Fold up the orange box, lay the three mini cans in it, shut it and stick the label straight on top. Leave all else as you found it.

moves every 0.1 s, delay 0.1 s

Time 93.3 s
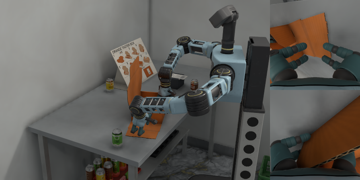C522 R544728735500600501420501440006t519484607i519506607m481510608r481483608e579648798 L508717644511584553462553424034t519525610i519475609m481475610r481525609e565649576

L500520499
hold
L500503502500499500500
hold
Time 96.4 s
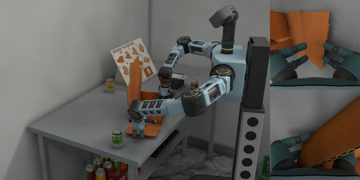C522 R544728735500600501420501440006t519484607i519506607m481510608r481483608e579648798 L507721647511584552482554418035t519526610i519475609m481475610r481526610e562650579

L506474522495500501500r500498499
L507476527494500501500t499499499
L508481529495500501500
L508487530495500501500
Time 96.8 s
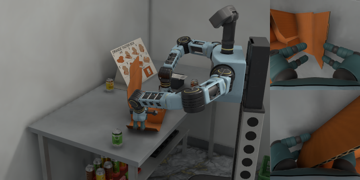C522 R544728735500600501420501440006t519484607i519506607m481510608r481483608e579648798 L508712652510587548481549415034t518525609i519475609m481475610r481525610e561646579

L507492524
L505497516498500500500t501500501
L501502503501500499500t501501502r500500501
L498507489503500499500
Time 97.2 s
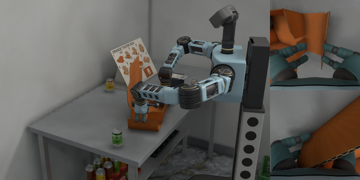C522 R544728735500600501420501440006t519484607i519506607m481510608r481483608e579648798 L510708659509590543481544412033t518524608i519475609m481475610r481524608e557644582

L496512479505500499500r500501502
L495518476506500499500t500502502
L496521478506500498500r500501502
L497523483506500498500
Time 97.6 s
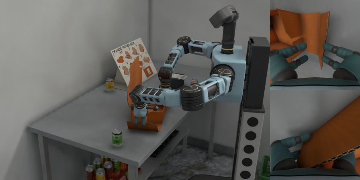C522 R544728735500600501420501440006t519484607i519506607m481510608r481483608e579648798 L509711654510588547481548414033t519524609i519475609m481475610r481524609e560646580

L498521488r500501501
L499517493t500501501
L500510494
L499503491499500500500
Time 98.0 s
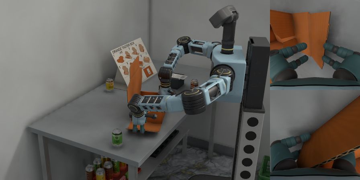C522 R544728735500600501420501440006t519484607i519506607m481510608r481483608e579648798 L507717648511585551482552417035t518526610i519475609m481475610r481526610e561649579

L499506490498500501500i500501500m500501499r500499500
L498517491496500501500t500497498i500504498m500504498r500496498
L499524495496500501500t500495498i500506497m500506497r500494497
L500519498t500499499i500499500m500499500r500500499
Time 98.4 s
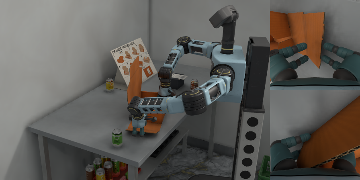C522 R544728735500600501420501440006t519484607i519506607m481510608r481483608e579648798 L507720645511586550482551416034t518526610i519476609m481476609r481525610e562649578

hold
Li500496502m500496502r500503501
hold
hold
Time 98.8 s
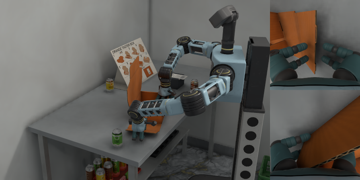C522 R544728735500600501420501440006t519484607i519506607m481510608r481483608e579648798 L507725644511587548481549415033t518524609i519475609m481476609r481524609e561650579

L502500509499500501500
L503502516498500501500
L504502521
L504500520500500500500
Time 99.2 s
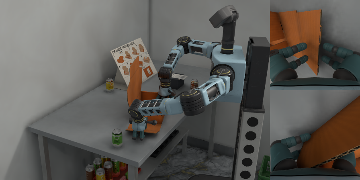C522 R544728735500600501420501440006t519484607i519506607m481510608r481483608e579648798 L507725647510588546481547414033t518524609i519475609m481475610r481525609e560650580

L504493515503500499500
L504485511505500499500
L504478514508500498500
L505474521509500498500
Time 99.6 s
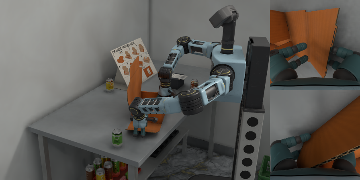C522 R544728735500600501420501440006t519484607i519506607m481510608r481483608e579648798 L508723652511586549482550416034t518525609i519475609m481475610r481525609e559650581

L506467528504500499500
L508461533499500500500e490485507
L510456540495500501500
L512456547494501501500
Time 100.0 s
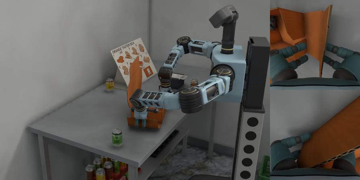C522 R544728735500600501420501440006t519484607i519506607m481510608r481483608e579648798 L510712661511584552482554418034t518525609i519475609m481475610r481525609e559648581

L513462555
L515471560
L515486563t500500501
L514498557501500500500
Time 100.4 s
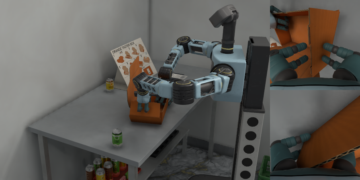C522 R544728735500600501420501440006t519484607i519506607m481510608r481483608e579648798 L514700679511587548481549415034t518525609i519475609m481475610r481525609e552642588

L506501525504500499500
L498498487508500498500
L490496457513499497500
L488496445516499497500t500502500
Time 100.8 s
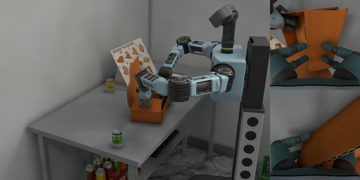C522 R544728735500600501420501440006t519484607i519506607m481510608r481483608e579648798 L516699686512585552482553417033t518524610i519475609m481475610r481525609e547642594

L487495443517500496500
L487491444517500496500
L488489448515500497500
L489492451513500497500t500499500
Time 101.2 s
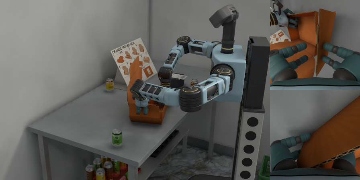C522 R544728735500600501420501440006t519484607i519506607m481510608r481483608e579648798 L512696667515572567485569429034t518525610i519475609m481475610r481525609e559647581

L490501456510500498500
L490512459508500498500
L492523466506500498500
L494532473505500499500t500501500
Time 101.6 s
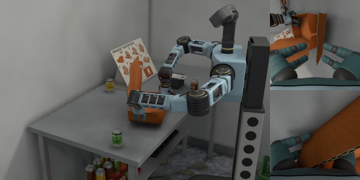C522 R544728735500600501420501440006t519484607i519506607m481510608r481483608e579648798 L508697652517563576486578438034t518524610i519475609m481475610r481525609e566649576

L498538487504500499500
L500540498
L501529504e492507506
L501516504500500500500e494501504
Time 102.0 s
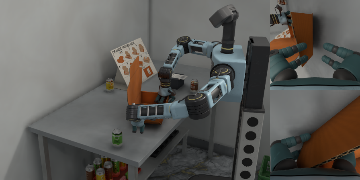C522 R544728735500600501420501440006t519484607i519506607m481510608r481483608e579648798 L507709648518559579487581442034t518525610i519475609m481475610r481525609e565652576

hold
hold
hold
hold
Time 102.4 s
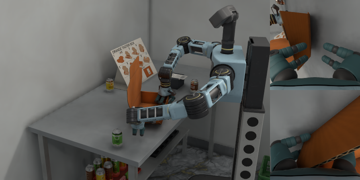C522 R544728735500600501420501440006t519484607i519506607m481510608r481483608e579648798 L507711648518559579487581442034t518525610i519475609m481475610r481525609e564653577

L504506515501500500500
L507509529502500500500
L510501540
L511487543
L512475546497500501500
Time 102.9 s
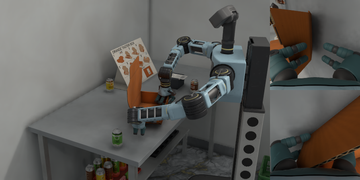C522 R544728735500600501420501440006t519484607i519506607m481510608r481483608e579648798 L509713655518558580487582444034t518525610i519475609m481475610r481525609e562654578

L512471550494500501500
L513475553490500502500
L513483553488500503500
L511498546485500504500
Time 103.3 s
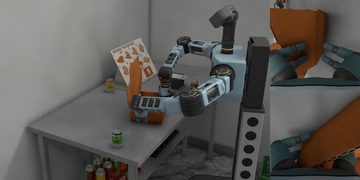C522 R544728735500600501420501440006t519484607i519506607m481510608r481483608e579648798 L512705671517562576487578439034t518525610i519475609m481475610r481525609e559651581

L509510537483500504500m500499500
L506515523479500505500
L504513512475500506500e478477530
L502509504471500507500e480472531
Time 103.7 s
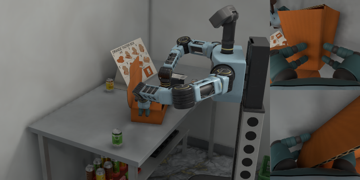C522 R544728735500600501420501440006t519484607i519506607m481510608r481483608e579648798 L515707684515576563484565426034t518525610i519475609m481476609r481525609e551647589

L500506499470500508500e482469533
L499505497470500508500
L499506496471500507500
L499510498472500507500m500499501
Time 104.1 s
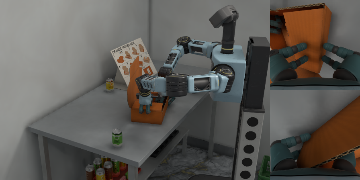C522 R544728735500600501420501440006t519484607i519506607m481510608r481483608e579648798 L516709684508593535480536409034t518525610i519475609m481475609r481525609e545637599

L499514500474500506500i500500501
L500518501480500505500
L500520501486500503500m500499501
L501523500492500502500m500499501
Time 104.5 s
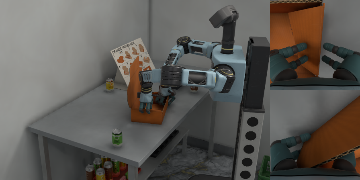C522 R544728735500600501420501440006t519484607i519506607m481510608r481483608e579648798 L515713683502600507478507403034t518525610i519475609m481475609r481525609e540632612

L501524500
L501524500m500501500
L500521500
L500515500
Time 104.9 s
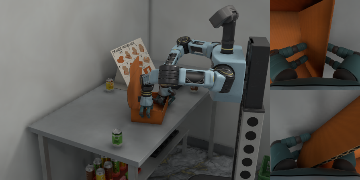C522 R544728735500600501420501440006t519484607i519506607m481510608r481483608e579648798 L515721683500600499478500402034t518525610i519475610m481474610r481525609e538634617

hold
hold
hold
L501500500
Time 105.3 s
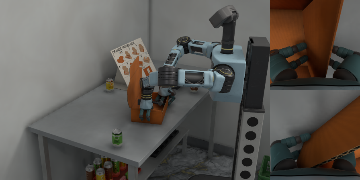C522 R544728735500600501420501440006t519484607i519506607m481510608r481483608e579648798 L515725683500600500478500402034t518525610i519475610m481475610r481525609e537636618

hold
L500501498t500489500i500499500m500499500r500488500
L499503495498500501500
L499505492497500501500i500500499m500500499r500491500
L499506491496500501500t500498496i500512494m500512494r500494494
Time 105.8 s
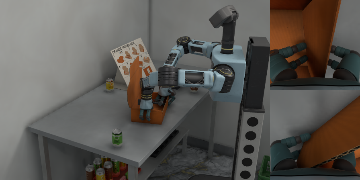C522 R544728735500600501420501440006t519484607i519506607m481510608r481483608e579648798 L515725682500600499478499402028t518518610i519474610m481474610r481518610e537636618

L499506492496500501500t500494491i500522485m500522485r500488487
L499505494t500490488i500526479m500526479r500483481
Lt500491491i500521483m500521483r500486486
Lt500494492i500514489m500514489r500488490
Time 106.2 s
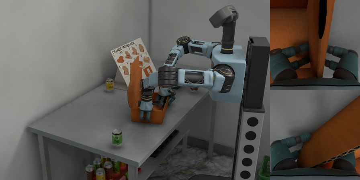C522 R544728735500600501420501440006t519484607i519506607m481510608r481483608e579648798 L515727680499600495478495403011t518513606i519485605m481486605r481511603e537636619

Lt500495493i500510492m500510492r500489491
Lt500496494i500509493m500509493r500490492
L499500498r500490493
Li500509493m500508493r500491493
Lt500497495i500508493
Lr500492493
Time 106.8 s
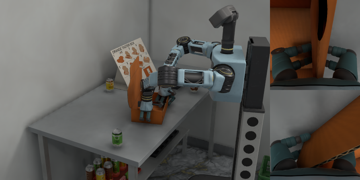C522 R544728735500600501420501440006t519484607i519506607m481510608r481483608e579648798 L515727680498600494479493403008t519511606i519488605m481488605r481511603e537636619

Li500508494m500507494r500492494
hold
Li500507494
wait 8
L499500499
L499502499
L499505499
L499508499t500497495
L499511498r500492493
L499513498i500507495
L499515498i500507494m500507494r500492495
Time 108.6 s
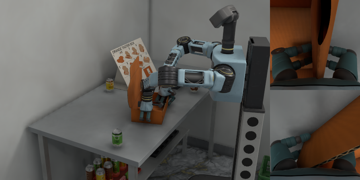C522 R544728735500600501420501440006t519484607i519506607m481510608r481483608e579648798 L515727680498600494479493402007t519511606i519488604m481488604r481511603e537637620

L499515498
hold
Li500505495m500505495r500493495
Lt500498496i500504496m500504496r500493496
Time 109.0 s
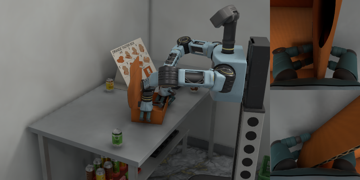C522 R544728735500600501420501440006t519484607i519506607m481510608r481483608e579648798 L515727680498600493479493403005t519511606i519490603m481490603r481511602e537637620

hold
Li500504497
L499515498
Lt500497495i500504496
hold
L499516498
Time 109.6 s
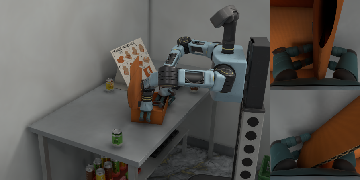C522 R544728735500600501420501440006t519484607i519506607m481510608r481483608e579648798 L515727680498600493479493402006t519512606i519490603m481490603r481511602e537637620

hold
hold
hold
hold
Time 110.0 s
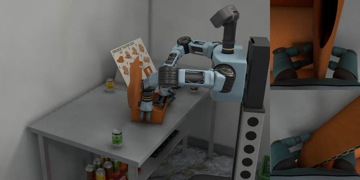C522 R544728735500600501420501440006t519484607i519506607m481510608r481483608e579648798 L515727680497600493479493402005t519512606i519490603m481490603r481511602e537637620

L499512498t500498498i500502498m500502498r500496498
L499507498t500499500i500500501m500501500r500500501
L499503498t500502500i500498500m500498500r500502500
L499499498t500503500m500498500
L499498498t500502500
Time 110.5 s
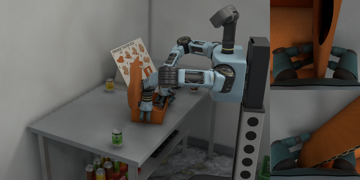C522 R544728735500600501420501440006t519484607i519506607m481510608r481483608e579648798 L515727680498600493479493403007t519512606i519489604m481490604r481512603e537637620

Li500500499
L500500499
L500500499501500499500r500499500
Li500501498m500501498
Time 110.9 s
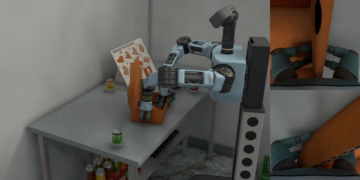C522 R544728735500600501420501440006t519484607i519506607m481510608r481483608e579648798 L514727680498600494478494403012t519515606i519487604m481487604r481513603e537637619

hold
Lt500498503i500496505m500496505r500500507
Lr500500506
Lt500498502i500496504
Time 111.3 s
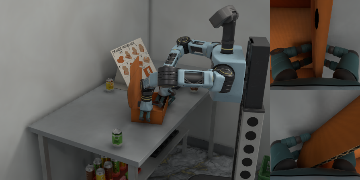C522 R544728735500600501420501440006t519484607i519506607m481510608r481483608e579648798 L515727680499600494478494403012t519514607i519486605m481487605r481513604e537637619

Lt500499498i500504499m500504499r500498499
Lt500495495i500512493m500511493r500492493
Lt500492492i500516488m500516488r500487488
Lt500494495i500513490m500513490r500490491
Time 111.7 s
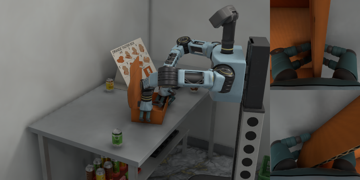C522 R544728735500600501420501440006t519484607i519506607m481510608r481483608e579648798 L514727680499600494478494403009t519511607i519486607m481487607r481511607e537637619

Lt500496498i500508495m500508495r500492495
Lt500497500i500506497m500506497r500494497
Lr500495498
Lt500498500i500505497m500505497
Lt500499500i500504498m500504498r500497498
Li500503498m500502499r500498499
Lt500500501i500501499m500501499r500499499
Lt500501500m500500499r500499500
Lt500501501i500501500m500501500r500500501
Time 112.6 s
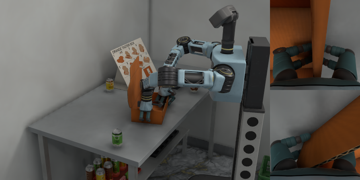C522 R544728735500600501420501440006t519484607i519506607m481510608r481483608e579648798 L514727680499600494478494403006t519510607i519488608m481488607r481510607e537637619

Lm500501500
Li500502499r500499499
Lt500499499m500502499
Lt500499499r500499499
Li500501499
Lm500501499
L500501499
L500504499i500502499m500502499
L500506499
L500509499i500503499
L500511499r500498499
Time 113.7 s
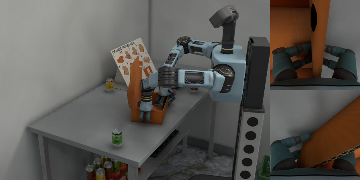C522 R544728735500600501420501440006t519484607i519506607m481510608r481483608e579648798 L514727680499600494478494403007t519510607i519488607m481488607r481510607e537637619

L500513499m500502499
L500515499
L500515499t500499500i500502499
hold
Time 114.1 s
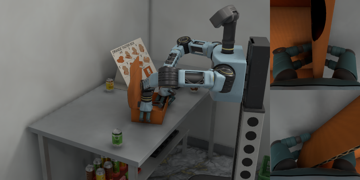C522 R544728735500600501420501440006t519484607i519506607m481510608r481483608e579648798 L514728680498600495478495403006t519511607i519489607m481489607r481510606e537637619

Li500503499m500503499
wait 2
R501505501t500502499i500496497m500495497r500505497 L500511498i500501500m500501500r500499500
R501504501t500499500i500500499m500499500r500499500 L500509498t500500499i500499500m500499500r500499500
R501503501t500498500i500502500m500502500r500498500 L500507498t500502500i500498500m500498500r500502500
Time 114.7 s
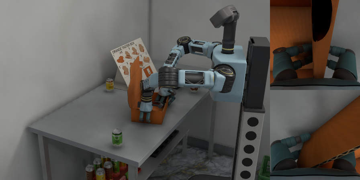C522 R544728735500600501420501440007t519484607i519506607m481510608r481482608e579648798 L514728680498600495478495403006t519511607i519489607m481489607r481511606e537638619

R501501500t500496500i500504500m500504500r500496500 L500503498t500505500i500496500m500496500r500504500
R501492500t500492502i500516501m500514500r500492502 L500494499t500512501i500489501m500489501r500511501e501493500
R501481500t500491503i500520502m500516501r500492503 L500482499t500512501i500487502m500487502r500513502
R501465500t500496502i500515502r500496502 L500465499t500509502i500491502m500491502r500510503
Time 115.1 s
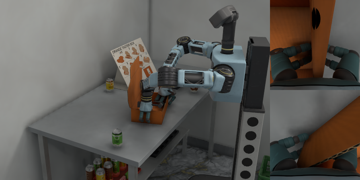C522 R545727735501600501420501440022t519477609i519515608m481518609r481477609e579648798 L514727680499600494478494403021t519519608i519482607m481482607r481517607e537637619

R501453501t500499500i500506501m500505501r500499500 L502451499
R500450505498499501500m500500501r500501499 L503449498m500498501
R496454512496498502500 L502454500500502500500
R491465527490496504500 L502466513501505499500
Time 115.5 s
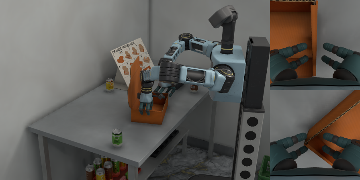C522 R544712736500600499420500440034t519475609i519525609m481525610r481475610e582643800 L514712679498600495478495403033t519525609i519476609m481476609r481525609e539630616

R485474544485494506500 L504476529501509499500
R479483560480492508500 L506489544502513499500
R474489570477489510500 L507497553502516499500
R467494572477487510500e541511516 L508505553502517499500
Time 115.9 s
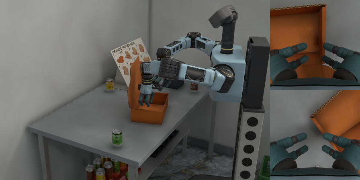C522 R538703750494598482425484436034t519475609i519525609m481525610r481475610e596643810 L515705689499600496468496405033t519525609i519475609m481475609r481525609e539627620

R460499568479485510500e517508506 L507511549502516499500
R453502558482484510500 L506523541503514499500
R448504545485483510500 L504536531503511500500
R444504528488482510500 L503547518502507500500
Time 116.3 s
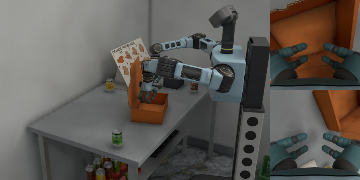C522 R525703772490589456440460431034t519475609i519525609m481525610r481475610e605646814 L517709705500600498451498413034t519525609i519475609m481475609r481525609e537631634

R442503511492482510500 L502551506
R444501492495482511500 L501546499
R449500474499482512500 L501537497
R458499456502482514500e457503467 L501526497
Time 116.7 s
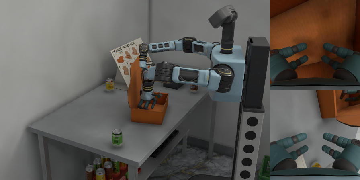C522 R505703776491583445460446426034t519475609i519525609m481525610r481475610e589650806 L517725708501600499448499415034t519525609i519475609m481475609r481525609e536639640

R471499446503483514500e471501475 L501517498
R501500457496488513500e501505501 L501509499
R530500474489494509500e532508524 L501507499i500499501
R548502485485498506500 L501507499m500499501
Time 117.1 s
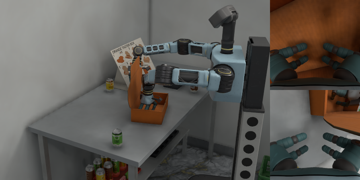C522 R498703761489581442481441421034t519475609i519525609m481525610r481475610e580651798 L517729708500600500448500415033t519525609i519476609m481476609r481524609e536643641

R552501483487500503500 Lr500501501
R545493475491503502500 Lt500501501m500499502
R537482468495506501500
R525477458496509501500i500501501 Li500498502m500498502
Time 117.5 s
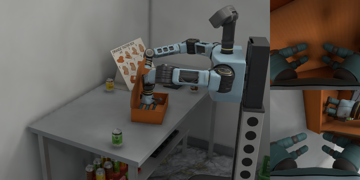C522 R514702756483572432483430430032t519475609i519524609m481525610r481475610e595653809 L517729708500600499447499415033t519525609i519476608m481476608r481525609e536643641

R514478456495510501500 Lt500501502r500501502
R504487478496504500500 Li500498503m500498503
R497496508500497499500i500502501e497497499 Lr500502502
R493504527502493499500
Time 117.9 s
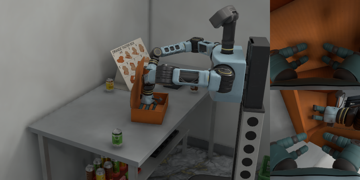C522 R519696746477568431478427435033t519475609i519525610m481525610r481475610e602652812 L517729708500600500447499415033t519525609i519476609m481476609r481524609e536643641

R490506528503492499500 Li500497503
R488506521502493499500 Lt500501502m500497503r500502502
R487504515502493499500
R490502509
